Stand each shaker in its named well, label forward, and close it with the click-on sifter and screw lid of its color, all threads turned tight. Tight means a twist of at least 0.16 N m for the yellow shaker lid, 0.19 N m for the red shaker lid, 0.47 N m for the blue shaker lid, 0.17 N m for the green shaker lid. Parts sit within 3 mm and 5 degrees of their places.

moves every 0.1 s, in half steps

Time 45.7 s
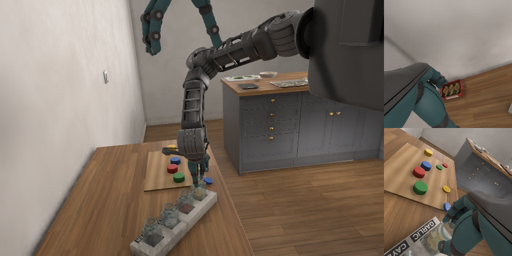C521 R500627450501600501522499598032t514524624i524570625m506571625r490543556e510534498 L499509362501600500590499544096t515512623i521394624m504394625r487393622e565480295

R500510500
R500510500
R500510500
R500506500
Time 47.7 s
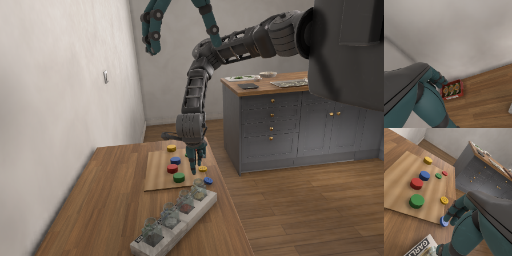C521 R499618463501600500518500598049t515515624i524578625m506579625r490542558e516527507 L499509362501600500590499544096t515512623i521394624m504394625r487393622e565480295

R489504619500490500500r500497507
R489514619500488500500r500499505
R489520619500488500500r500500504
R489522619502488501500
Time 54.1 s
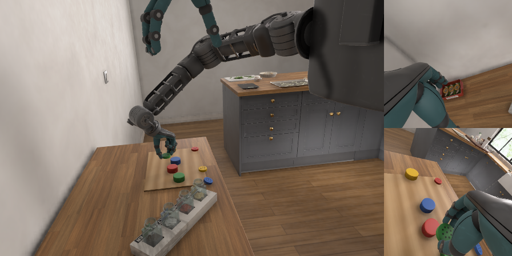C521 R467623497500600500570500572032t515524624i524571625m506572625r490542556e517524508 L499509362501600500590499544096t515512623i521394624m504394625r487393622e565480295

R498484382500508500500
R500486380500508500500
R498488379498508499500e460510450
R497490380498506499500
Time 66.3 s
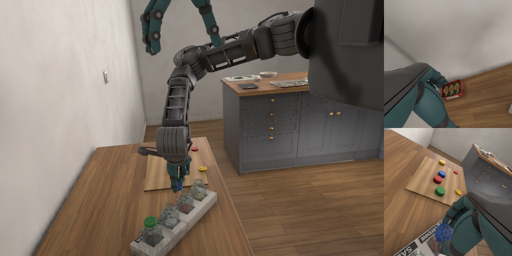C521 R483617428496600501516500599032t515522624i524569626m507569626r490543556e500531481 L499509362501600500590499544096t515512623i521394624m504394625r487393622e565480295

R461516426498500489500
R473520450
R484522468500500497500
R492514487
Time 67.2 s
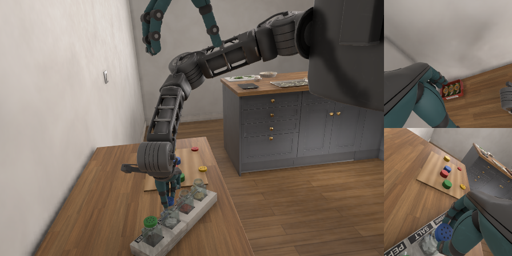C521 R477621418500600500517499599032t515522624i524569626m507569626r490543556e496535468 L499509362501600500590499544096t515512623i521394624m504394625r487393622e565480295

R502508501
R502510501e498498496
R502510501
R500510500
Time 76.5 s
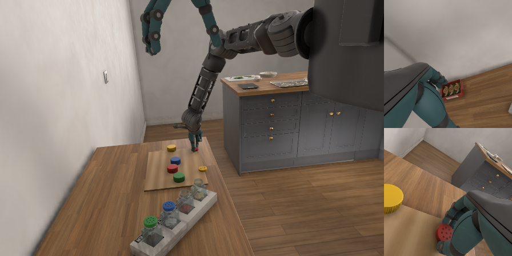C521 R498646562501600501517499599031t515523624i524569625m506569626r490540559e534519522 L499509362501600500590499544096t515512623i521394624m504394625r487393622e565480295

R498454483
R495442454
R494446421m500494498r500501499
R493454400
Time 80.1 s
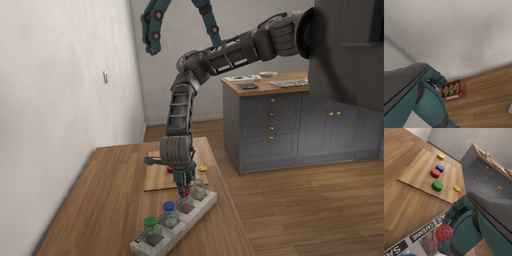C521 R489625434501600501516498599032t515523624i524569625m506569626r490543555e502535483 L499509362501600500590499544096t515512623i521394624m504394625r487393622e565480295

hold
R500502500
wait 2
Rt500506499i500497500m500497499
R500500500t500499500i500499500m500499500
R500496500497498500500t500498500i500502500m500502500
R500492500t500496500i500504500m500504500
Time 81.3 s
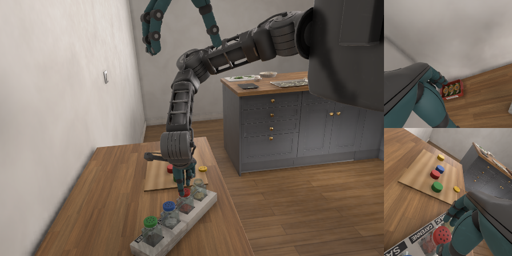C521 R489622434501600500516500599043t515518625i524575626m506576626r490542560e502534485 L499509362501600500590499544096t515512623i521394624m504394625r487393622e565480295

Rr500499505
Rt500513500i500487500m500487500r500498505
hold
Rt500513500i500487500m500487500
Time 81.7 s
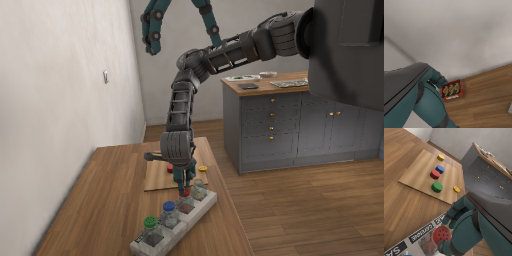C521 R489622434501600500516500599025t514526625i524566626m506567626r490540566e502534485 L499509362501600500590499544096t515512623i521394624m504394625r487393622e565480295

Rt501505499m500494499
Rt500504500
Rt501505499i499496499m500496499r500501499
Rt500501500i500499499m500499500r500501500
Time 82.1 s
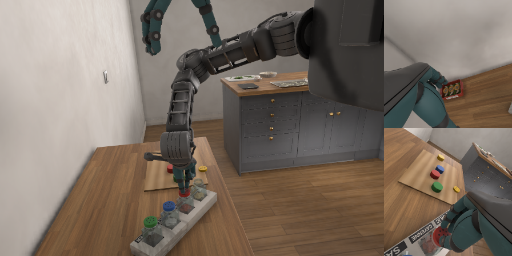C521 R489622434501600500516500599012t515533624i524560626m506560625r490540566e502534485 L499509362501600500590499544096t515512623i521394624m504394625r487393622e565480295

hold
hold
Rm500501500
R500502500
hold
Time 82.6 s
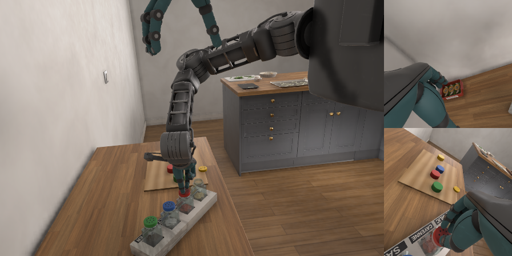C521 R489622434501600500516500599012t515533624i524560625m506560625r490541566e502534485 L499509362501600500590499544096t515512623i521394624m504394625r487393622e565480295

R502504501
hold
R501506498
R501512498
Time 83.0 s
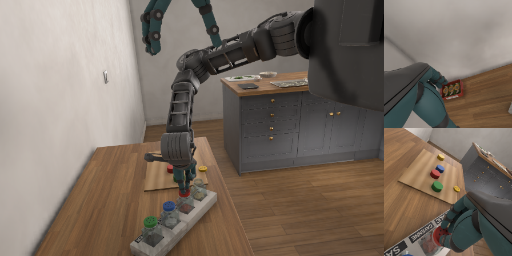C521 R489623434501600500516500599011t515534624i524560625m506560625r490541566e502534484 L499509362501600500590499544096t515512623i521394624m504394625r487393622e565480295

R503518500
R504524501i500500501
R506530502i500501501
R507532500t501503499i500501500
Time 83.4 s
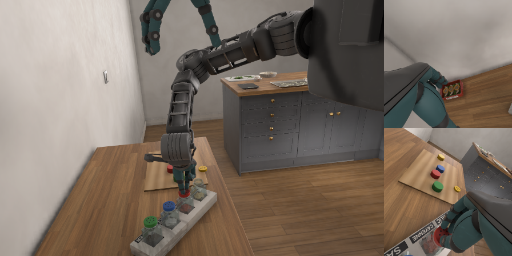C521 R488623434500600500516500599011t514533624i523559625m506559624r490541566e502534484 L499509362501600500590500544096t515512623i521394624m504394625r487393622e565480295

R510534500t501507498i500499499m500498499r500500498
Rt502510497i499497499m500497499r500500497
R509534502t502514496i499494499m500494498
Rt503520494i499491498m500493498r500500497
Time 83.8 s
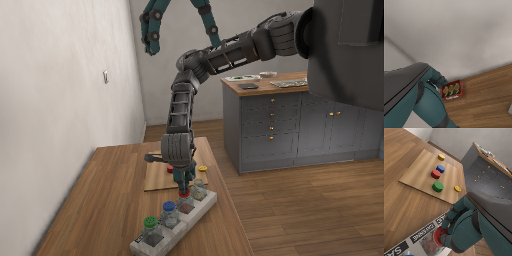C521 R488624435500600501516499599003t515539622i523558624m506555623r490541563e502535484 L499509362501600500590500544096t515512623i521394624m504394625r487393622e565480295

Rt503519494r500500497
R508512493t501508497i500496499m500498499
R502476491496500499500t500502500i500499501m500500501r500500497
R501458508497502500500t500498501i500501501m500503501r500500499
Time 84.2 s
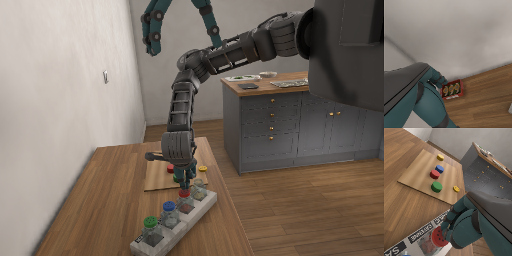C521 R489621434500600500516500599000t516546621i523555624m506554623r490541560e502534485 L500509362501600500590499544096t515512623i521394624m504394625r487393622e565480295

R503458542499506502500t500486503i501511502m500512502r500500502
R513480570500510500500t499472504i501517502m500521502r500499505
R523500590500514500500t499469503i500523501m500523502r500499506
R526514602498520499500m500517501
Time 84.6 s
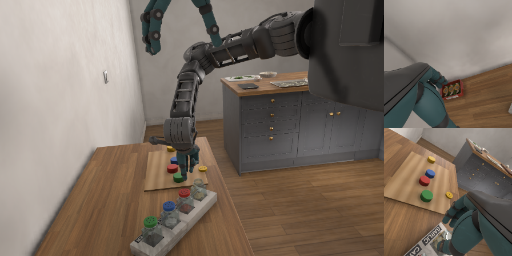C521 R492617450499600500525500597042t515518625i524575626m506576625r490540565e508529497 L499509362501600500590499544096t515512623i521394624m504394625r487393622e565480295

R524520608498522499500
R526524606501522498500
R527528605501524498500i500501500
R527532605500524500500
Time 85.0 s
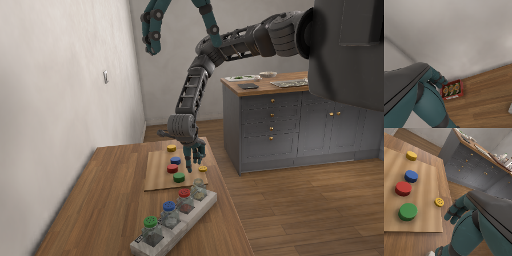C521 R498623473500600500542500591054t515512625i524581625m506581625r490540566e520523511 L499509362501600500590499544096t515512623i521394624m504394625r487393622e565480295

R524534605500524500500
R524538602500524500500
R522540601501522498500
R522540594501518498500
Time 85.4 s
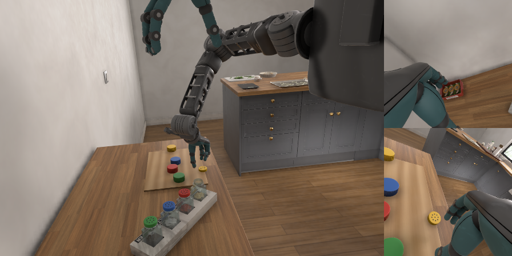C521 R503631496501600500557500582054t515512625i524581625m506582625r490540566e529519518 L499509362501600500590499544096t515512623i521394624m504394625r487393622e565480295

R521540583500516500500
R515538564500512500500
R509532542500508500500
R504522518
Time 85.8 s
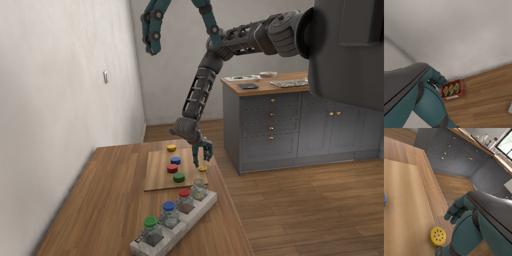C521 R506638508500600500563500578054t515512625i524581625m506582625r490540566e531519520 L499509362501600500590499544096t515512623i521394624m504394625r487393622e565480295

R502510507
hold
hold
hold
R500516500t500503500i500499500m500499500
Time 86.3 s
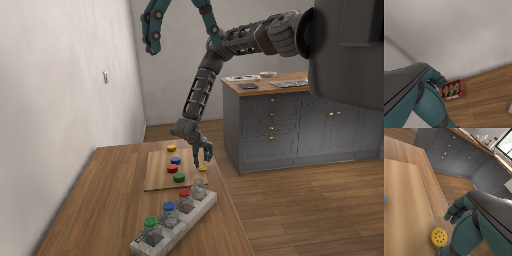C521 R506639508500600500563500578054t515512625i524581625m506582626r490540566e531519520 L499509362501600500590499544096t515512623i521394624m504394625r487393622e565480295

R499532502503500500500t501507499i500497500m500496499r500501498
R500534500t500502500i500499500m500499500r500501500
R500526500t500505500i500497500m500497500r500500499
R500514500t500501500i500499500m500499500r500500501
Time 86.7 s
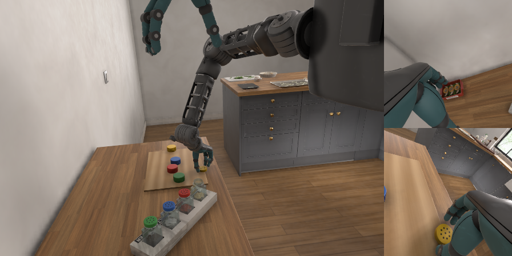C521 R506645509501600501563499578048t515516624i524579625m506579625r490541565e527523517 L499509362501600500590499544096t515512623i521394624m504394625r487393622e565480295

Rt500506500i500497500m500497500r500500499
Rt500499500i500499500m500499500r500500501
Rt500510500i500489500m500489500
Rt500511500i500488500m500488500
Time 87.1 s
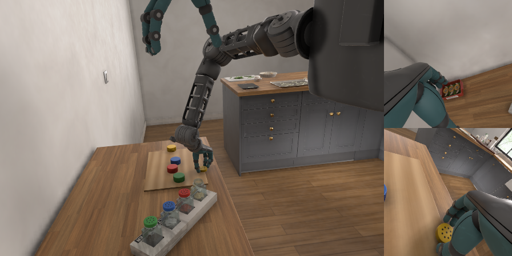C521 R506646508500600501563499578036t515521625i524572625m506572625r490540566e527523517 L499509362501600500590499544096t515512623i521394624m504394625r487393622e565480295

Rt500511500i500488500m500488500
Rt500501499i500500499m500500499
Rt501506498i499500499m500499498r500500499
Rt501512497i499498499m500498498r500500497
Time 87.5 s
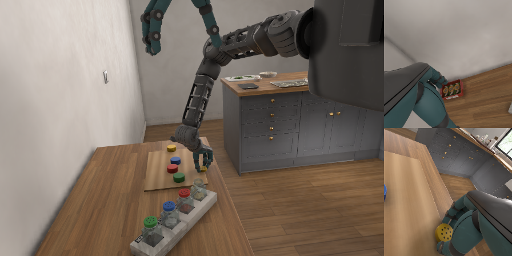C521 R506646508500600501563499578033t515522624i524570625m506571625r490540566e527523517 L499509362501600500590499544096t515512623i521394624m504394625r487393622e565480295

Ri499496499m500496498
Rt501511498i500494499m500494499r500500497
Ri499493499r500500497
Rt500511498
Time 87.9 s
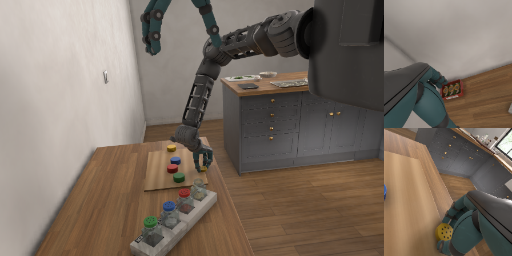C521 R506646509500600501563499578032t515523624i524570625m506570625r490540562e527523517 L499509362501600500590499544096t515512623i521394624m504394625r487393622e565480295

Ri499494499m500494498r500500497
R498488499
R499464494r500501497
R497440478
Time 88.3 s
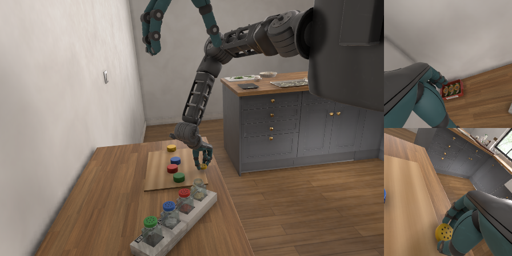C521 R506641507501600501563499578032t515523624i524570626m506570625r490541559e529521518 L499509362501600500590499544096t515512623i521394624m504394625r487393622e565480295

R495426449
R493428422r500501498
R491440406
R489452394
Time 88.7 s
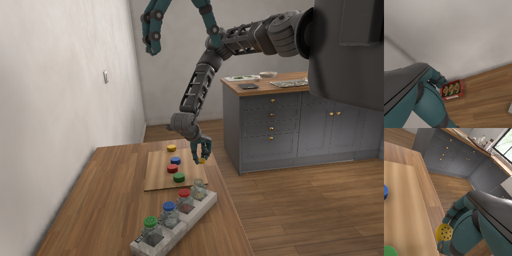C521 R504626490500600501563499578032t515523624i524570626m506570625r490542556e530518519 L499509362501600500590499544096t515512623i521394624m504394625r487393622e565480295

R490460390498500499500e459516472
R491466388
R488472386
R491484391
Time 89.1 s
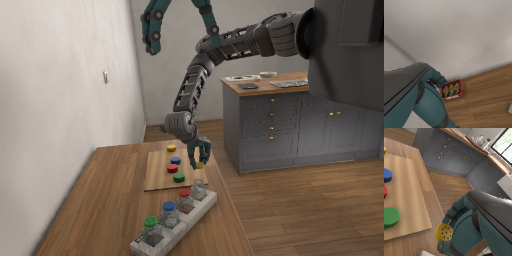C521 R502620466501600500563499578032t515523624i524570626m506570625r490542556e520522512 L499509362501600500590499544096t515512623i521394624m504394625r487393622e565480295

R491492401
R493500422
R495512446
R498514473
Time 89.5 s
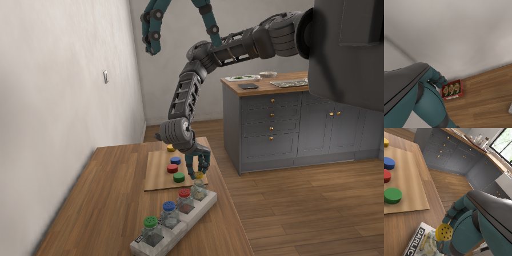C521 R501621451501600501563499578032t515523624i524570626m506570625r490542556e511528501 L499509362501600500590499544096t515512623i521394624m504394625r487393622e565480295

R500508490
hold
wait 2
R499504502
R498508499
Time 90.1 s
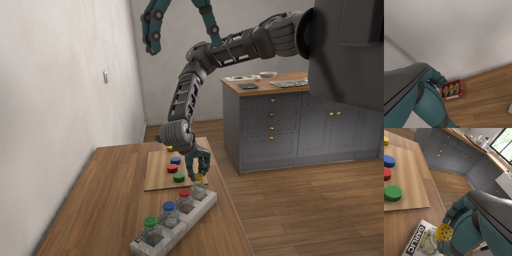C521 R500621451501600500563499578032t515523624i524570626m506570625r490542556e510529500 L499509362501600500590499544096t515512623i521394624m504394625r487393622e565480295

R498510499
R500510500
R502510501
R501510498
